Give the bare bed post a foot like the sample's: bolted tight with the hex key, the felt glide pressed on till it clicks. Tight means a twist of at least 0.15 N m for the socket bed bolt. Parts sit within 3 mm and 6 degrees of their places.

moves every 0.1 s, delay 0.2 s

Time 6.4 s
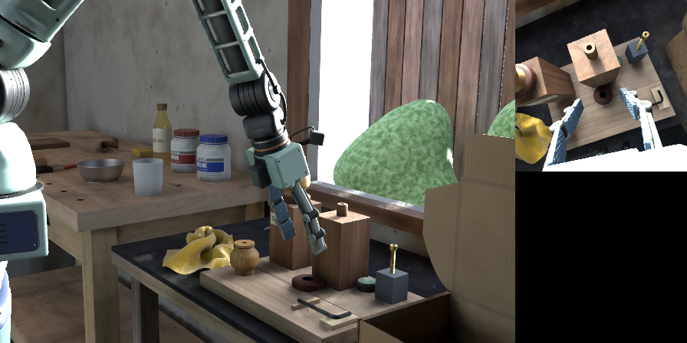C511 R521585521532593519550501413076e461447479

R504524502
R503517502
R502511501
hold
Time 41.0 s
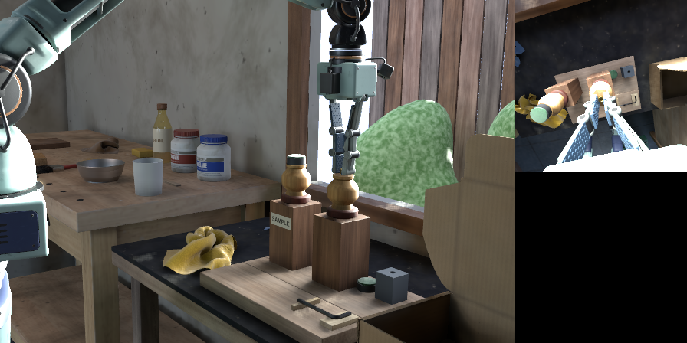C511 R540550530500600500560500420012e456458517

R499501500500439501500
R499501500501439501500
R499501500501439501500
R500500500501439500500
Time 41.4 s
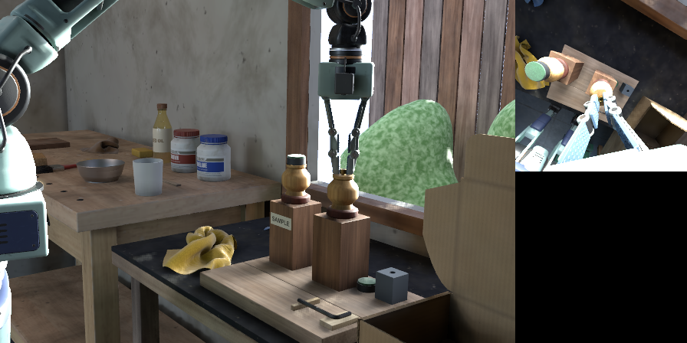C511 R540550530500600500599500488012e457456512

R501499500501441500500
R501499500500440500500
R501500500500440500500
R500500500501440500500
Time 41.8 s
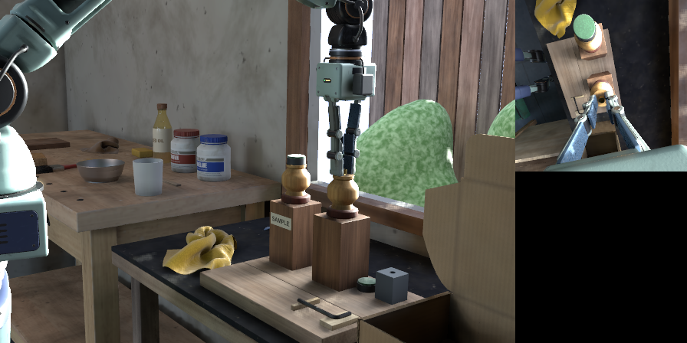C511 R539550530500600501571500570019e460454506

R500500500501441500500
R500500500500441500500
R500500500500441500500
R500500500500440500500
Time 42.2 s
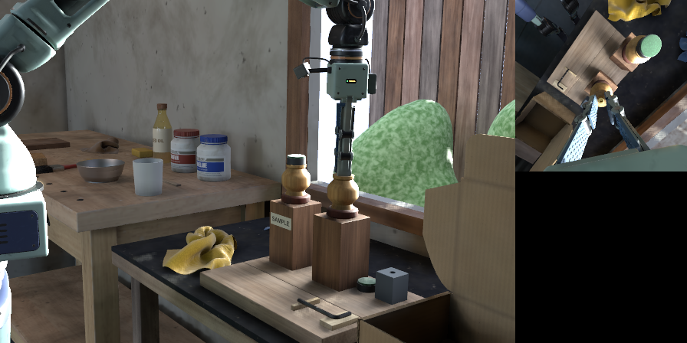C511 R540550530499600501488499599019e462454500

R500500500501440500500
R500500500501442500500
R500500500500441500500
R500500500500440500500
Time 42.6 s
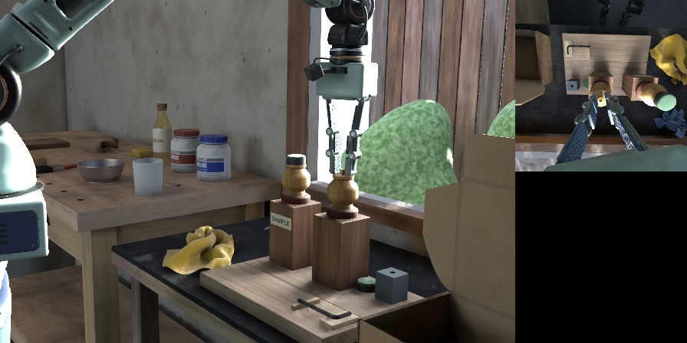C511 R540550530499600500415499552019e464454495

R501500500501441500500
R501500500501442500500
R500499500500441499500
R499500500500441499500
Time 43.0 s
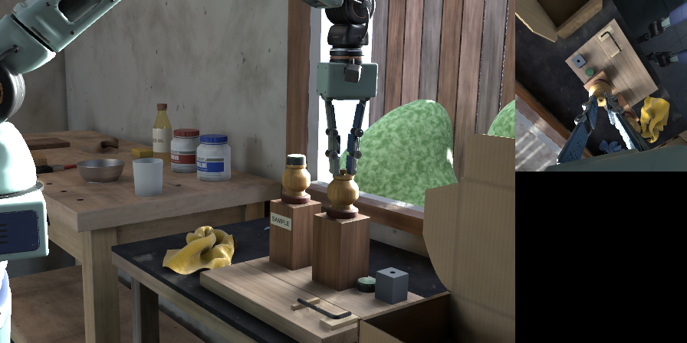C511 R540550530499600500406499466019e467455489

R499500500500440500500
R500501499500440500500
R501500500501448500490
R500500500501491500500
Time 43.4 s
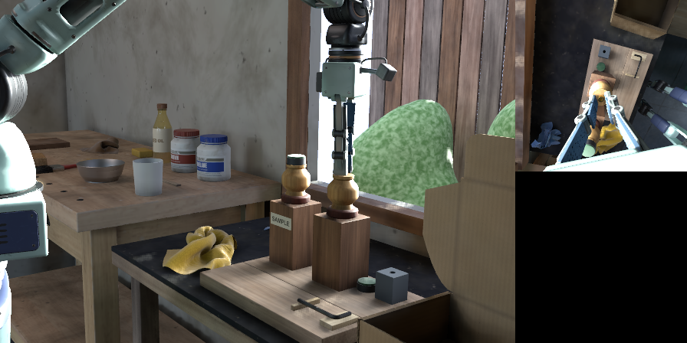C511 R539550530500600500467500406019e469456484

R500500500500535500500
R500500501499556500500
R500500500500559501500
R500500500500560501500
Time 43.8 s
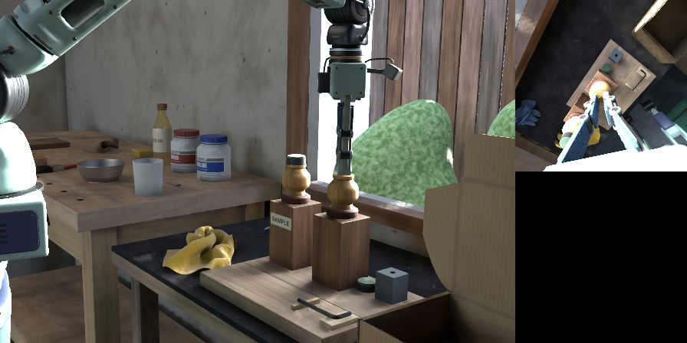C511 R540550530500600500484500401012e469456483

R499500500499560500500
R499500500499559500500
R499500500499557500500
R500500500500542501500
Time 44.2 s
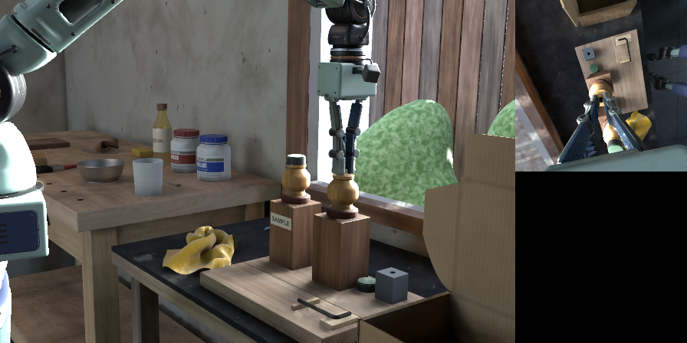C511 R540550530500600500413500451012e467455488

R499500500500528501500
R499500500500521500500
R499500500499520500500
R499500500499519500500
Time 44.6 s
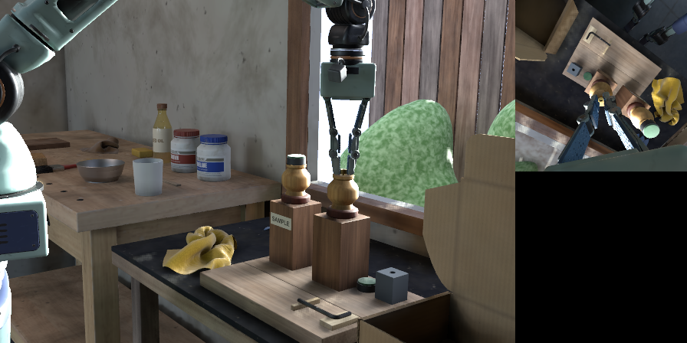C511 R540550530500600500401499515012e465454492

R499500500500521500500
R499500500500536500500
R499500500500551501500
R499500500500558501500
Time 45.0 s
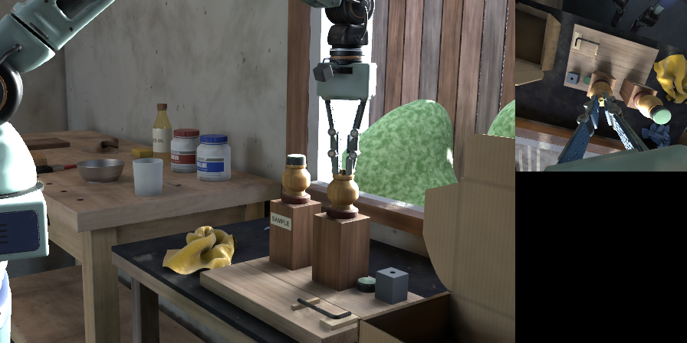C511 R540550530500600500410500544012e464454494

R499500500500560500500
R499500500499559500500
R499500500499559501500
R499500500500559501500
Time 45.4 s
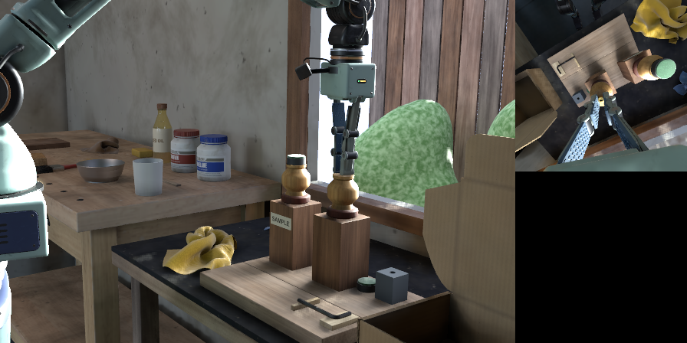C511 R540550530500600501472499596012e462453499

R499500500500559500500
R499500500499560500500
R499500500499560500500
R499500500499559500500
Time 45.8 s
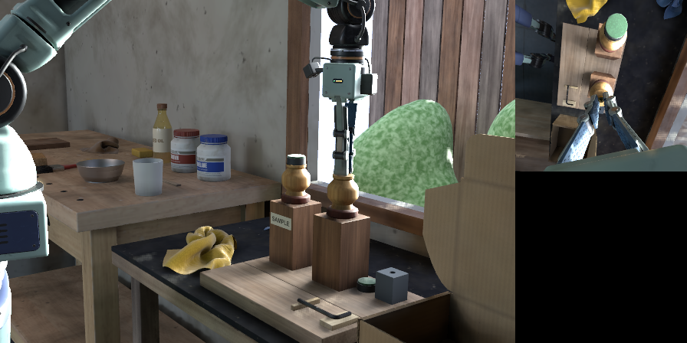C511 R540550530500600501557499582012e460454504

R499500500500559500500
R499500500500560500500
R499500500499559500500
R499500500499559500500
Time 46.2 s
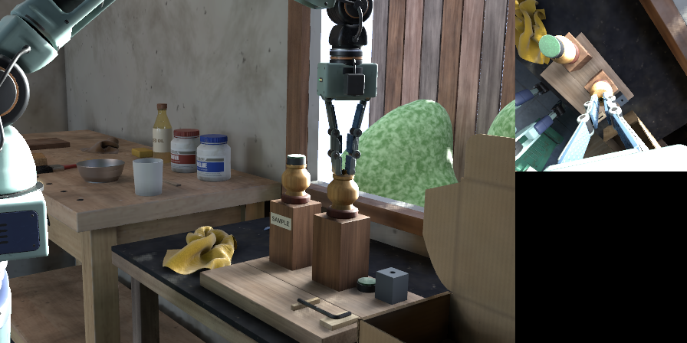C511 R540550530500600501600500505012e458455510

R499500500500551500510
R499499500500510500507
R499499500500465500500
R501500500500444500500
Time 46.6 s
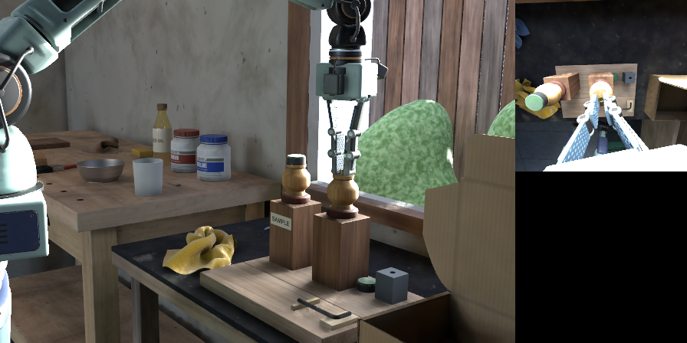C511 R540550530501600501570500429013e456457516

R501500499500440500500e505498490
R501500500500441500500
R500500500500441500500
R500500499500440500500
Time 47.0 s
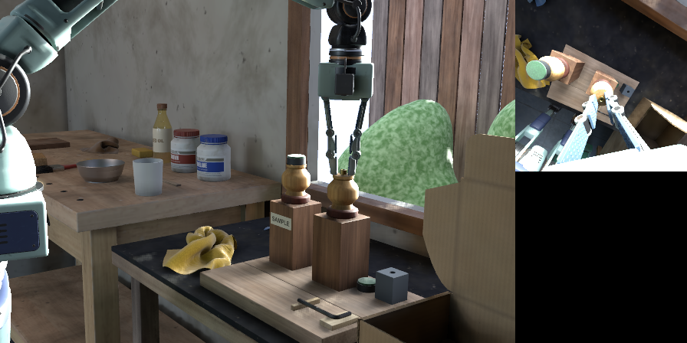C511 R540550530500600501599500489019e457456512

R500500500500440500500
R500500501501440500500
R500500500501441500500
R500500499500440500500
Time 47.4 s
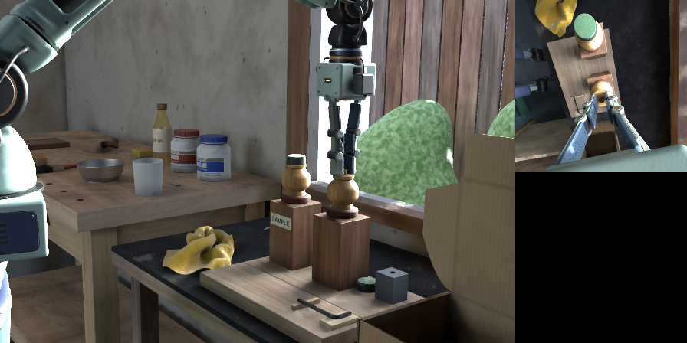C511 R540550530500600500570500571019e459454506

R500500500500441500500
R500500501500441500500
R500500500500440500500
R500500500500440500500
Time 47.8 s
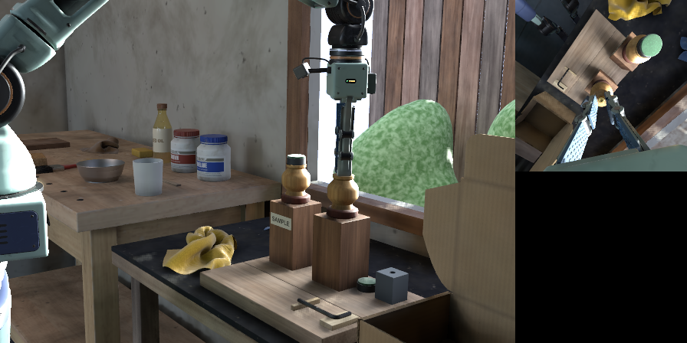C511 R540550530500600500489500599019e462454501

R500500500500440500500
R500500500500441500500
R500500500500441500500
R500500500501440500500
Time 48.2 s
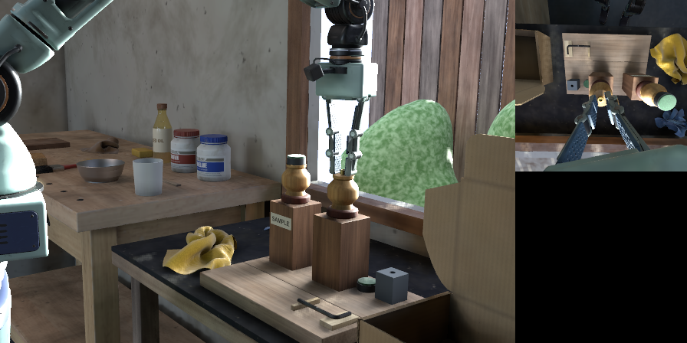C511 R540550530500600500415500552019e464454495

R500500500501441500500
R500500500500441500500
R500500500500440500500
R500500500500441500500
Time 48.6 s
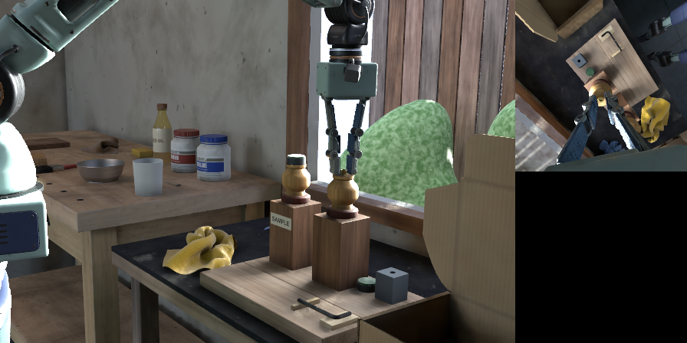C511 R540550530500600500406500466019e466454490

R500500499500441500500
R500500500500441500500
R500500500501444500500
R500500500501466500500
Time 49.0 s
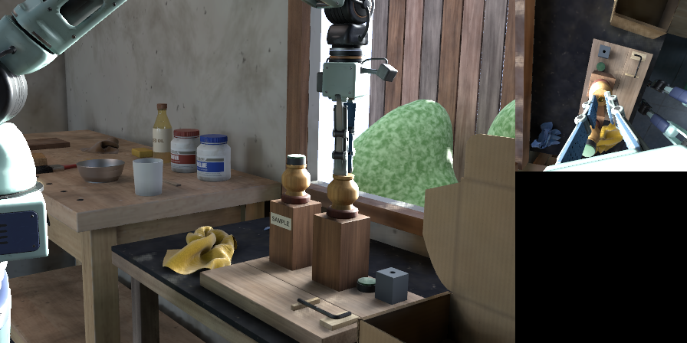C511 R540550530500600500467500405019e469456485

R500500500500488500500
hold
hold
R500500500500526500490
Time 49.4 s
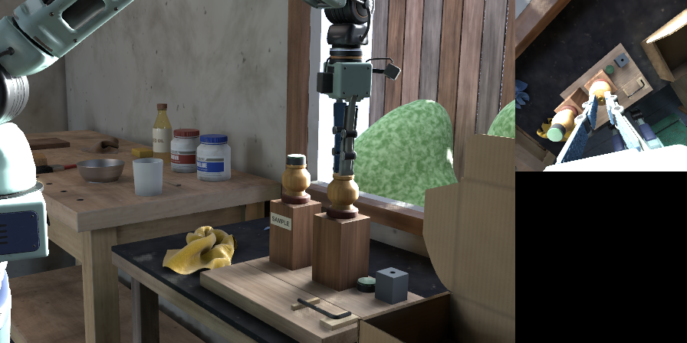C511 R540550530500600500521500402019e470457481

R500500500500550500500
R500500501500559500500
R500500500500560500500
R500500500500560500500
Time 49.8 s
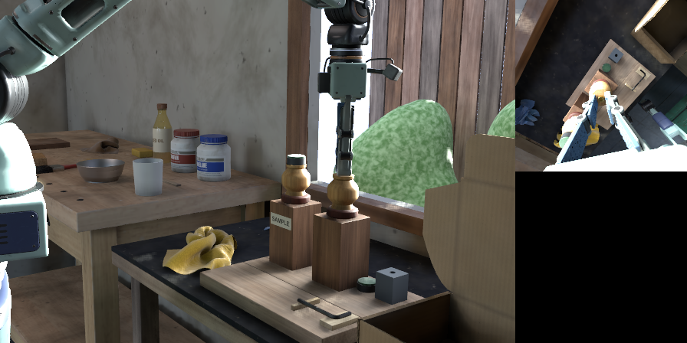C511 R540550530500600500484500401019e469456484

R500500500499556500500
R500500500499542500500
R500500500500528500500
R500500500500521500500
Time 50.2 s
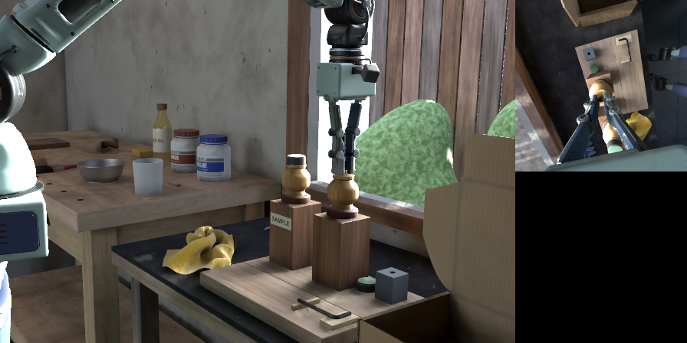C511 R540550530500600500414500450012e467455489

R500500500500519500497
R500500500500519500497
R500500500500519500497
R499500500500519501497
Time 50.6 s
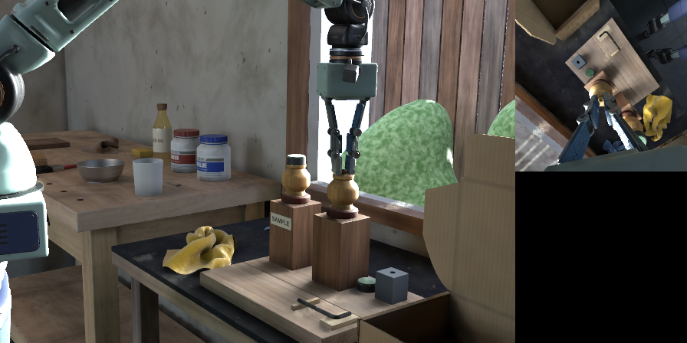C511 R540550530500600500401500485012e466454491

R499500500500519501497
R499500500500520500500
R499500500499520500497
R499499500499519500500
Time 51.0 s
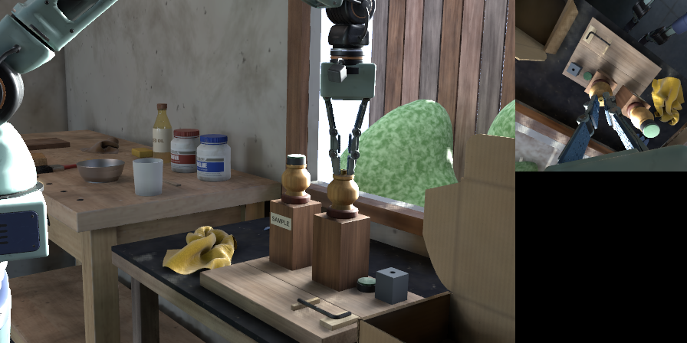C511 R540550530500600500401499514012e465454493

R499500500500522500500
R499500500500536500497
R499500500500551501497
R499500500500558501497
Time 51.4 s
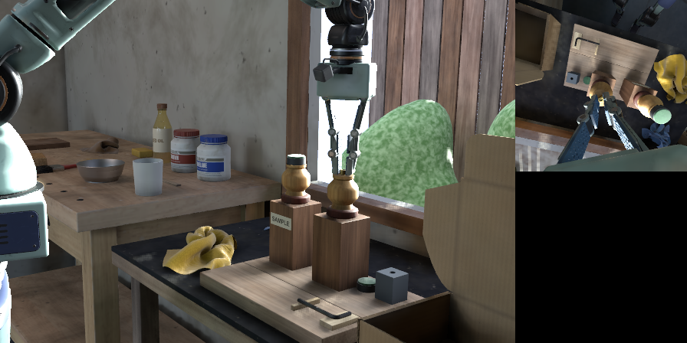C511 R540550530500600500411500545012e464454495

R499500500500559500500
R499500500499559500497
R499499500499559501497
R499499500500559501500
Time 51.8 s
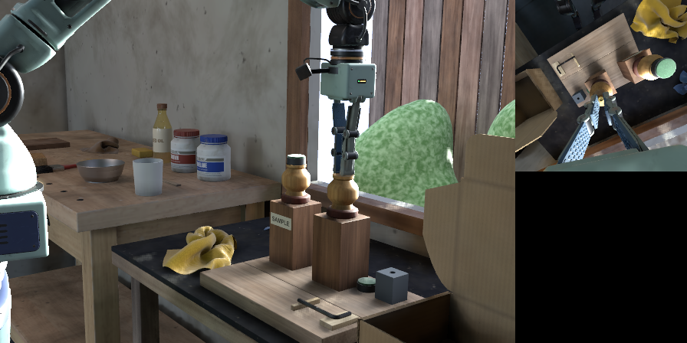C511 R540550530500600501472499596012e462454500

R499499500500559500500
R499499500499560500500
R499499501499560500497
R499499501499559500500
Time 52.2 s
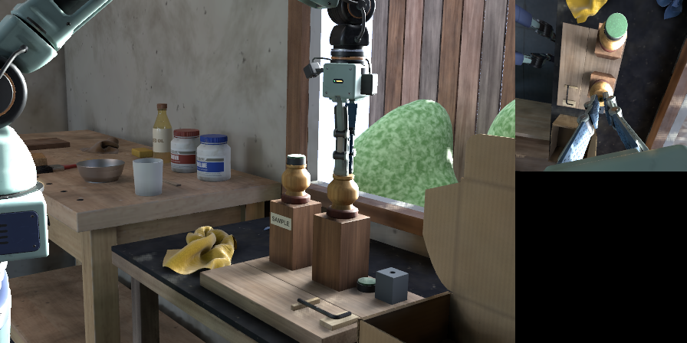C511 R540550530500600501557499582012e460454505

R499499501500560500500
R499499501500560500500
R499499501500559500500
R499499501499559500497
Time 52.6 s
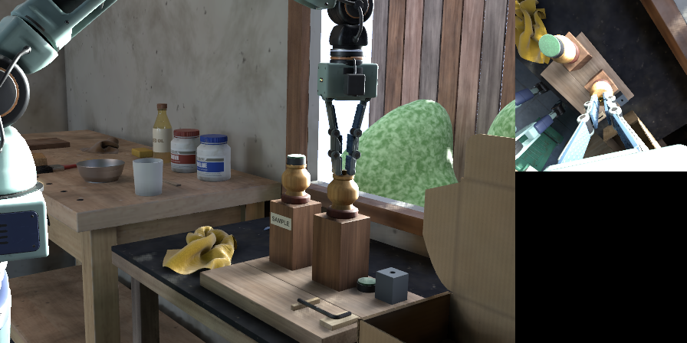C511 R540550529500600501600500506012e458456511

R499499501499551500507
R500499500500510500500
R500500499500465500500
R501500498500444500500
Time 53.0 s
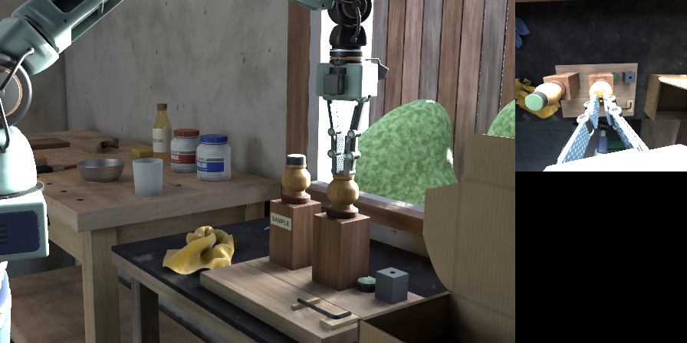C511 R540550530500600501570500429015e456458516

R500500500500440500500
R500500501500441500500
R500500500501441500500
R500500500501441500500
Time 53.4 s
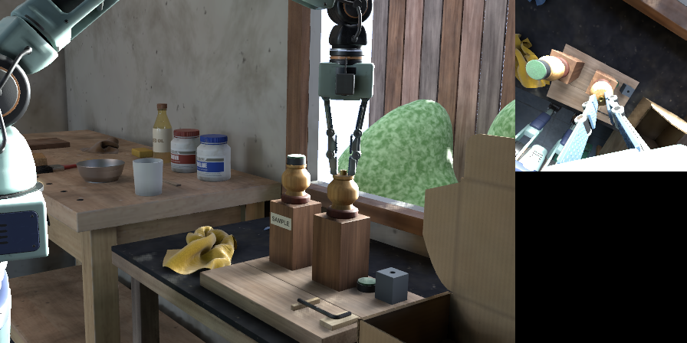C511 R540550530500600500599500490019e457456512

R500500499500441500500
R500500500500440500500
R501500500501440500500
R500500500501440500500
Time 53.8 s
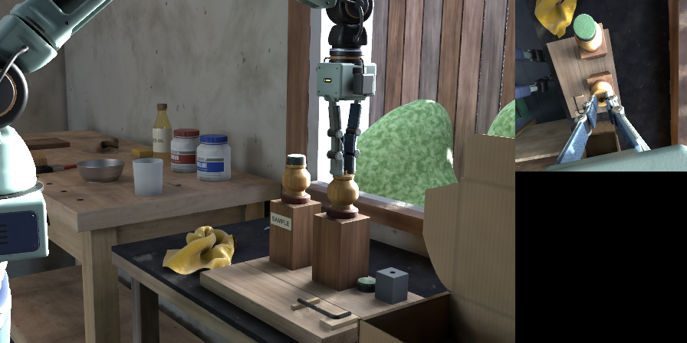C511 R539550530500600500571500571019e460454506

R500500500500441500500
R500500500500442500500
R500500500500442500500
R500500500500441500500
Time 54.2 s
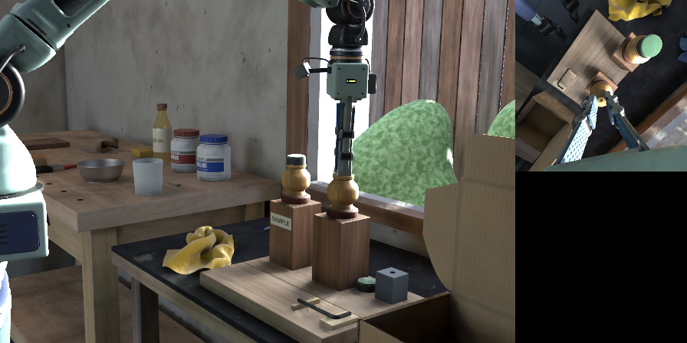C511 R540550530500600500488500599019e462454500

R500500500500441500500
R500500500501441500500
R500500500501441500500
R500500500500440500500
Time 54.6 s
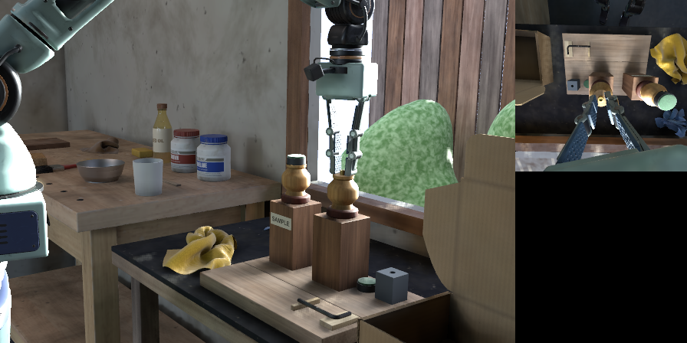C511 R540550530500600500415500552019e464454495

R500500500500441500500
R500500500500441500500
R500500500500443500500
R500500500501457500500
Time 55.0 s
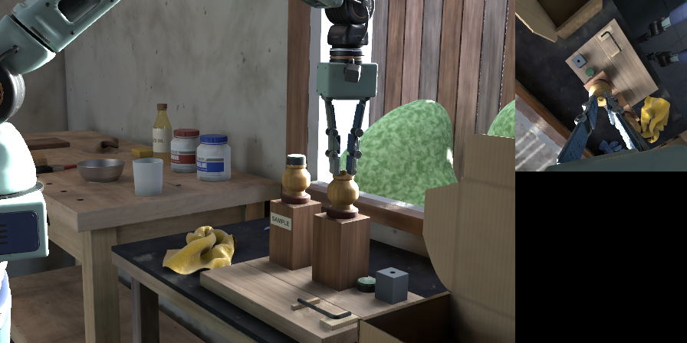C511 R540550530500600500406500466019e467455490

R500500500501472500500
R500500500500479500500
R500500500500480500500
R500500500500481500500
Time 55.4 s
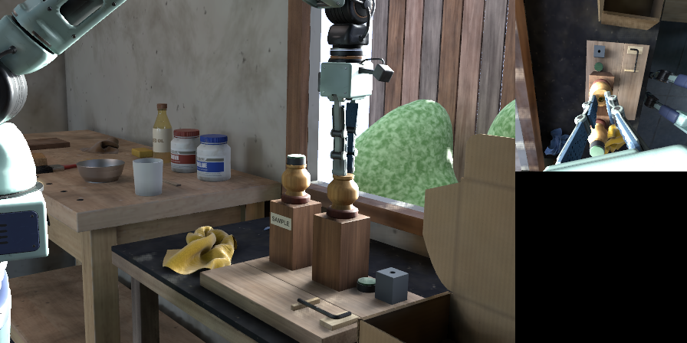C511 R540550530500600500446500416019e468456485

R500500500500479500500
R500500500500464499500
R500500500501457499490
R500500500500492500500
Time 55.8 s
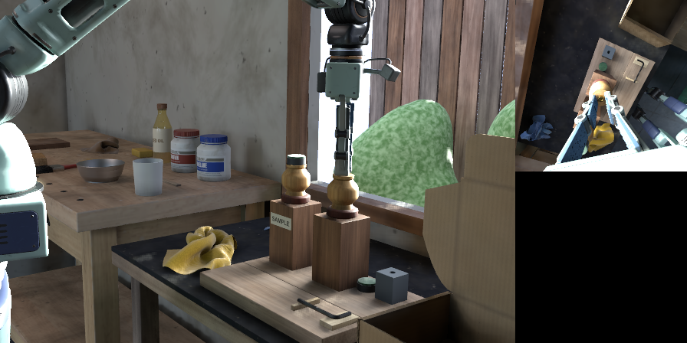C511 R540550530500600500475500403019e469457484

R500500500500535501500
R500500500500556501500
R500500500500559500500
R500500500499560500497
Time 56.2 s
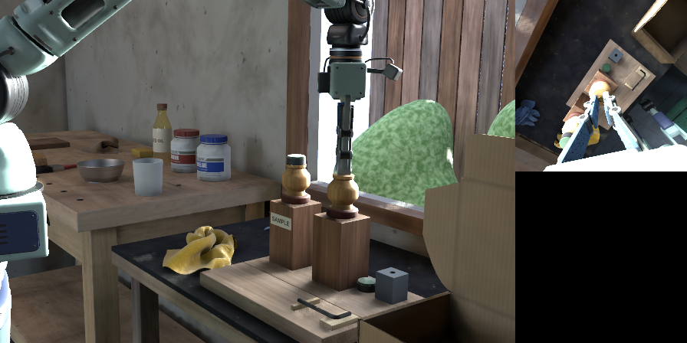C511 R540550530500600500484500401012e470457483

R500500500499557500497
R500500500500492500505
hold
hold
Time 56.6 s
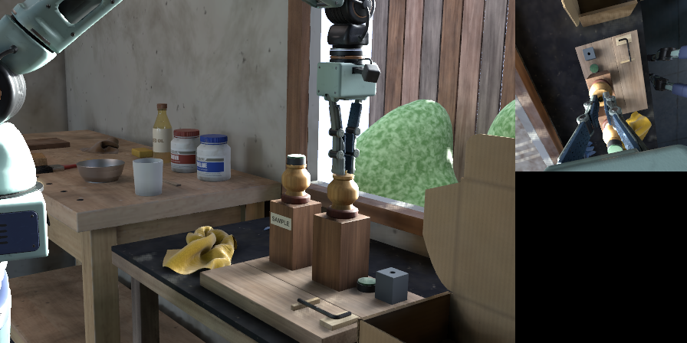C511 R540550530500600500414500449012e467455489

hold
hold
R500500500500525500500
R500500500500550500500
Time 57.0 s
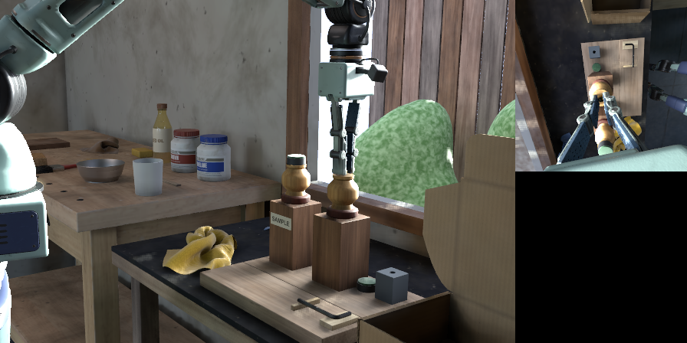C511 R540550530500600500431500428012e468455487

R500500500500558500500
R500500500499555500500
R500500500499542500500
R500500500500528500500
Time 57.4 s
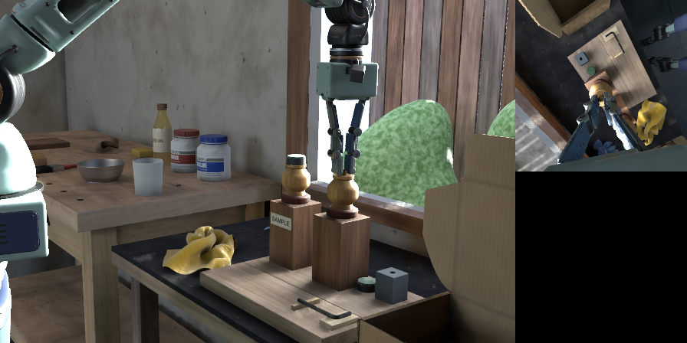C511 R540550530500600501402500479012e466454490

R500500500500520500500
R500500500500519500500
R500500500500519500500
R500500500500522500500
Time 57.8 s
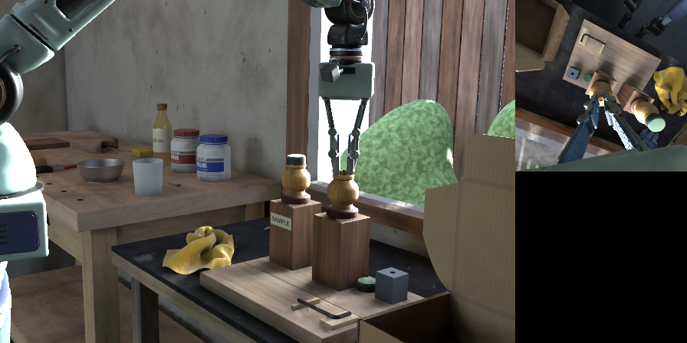C511 R540550530500600500404500528012e465454493

R500501500500536500500
R500501500499550500500
R500501500499557500500
R500501500500558500500
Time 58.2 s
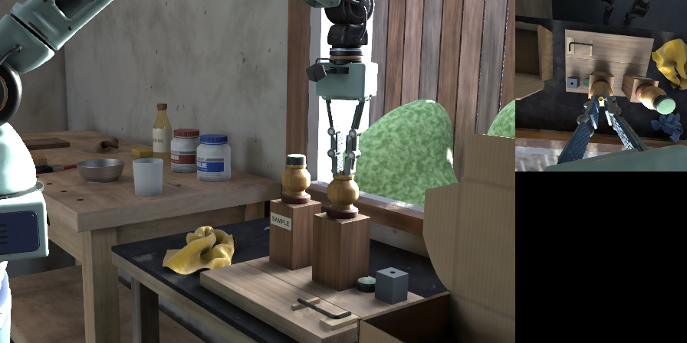C511 R540550530500600500423500563012e463453496

R500501500500559500500
R500501500500558500500
R500501500499558500500
R500501500499559500500
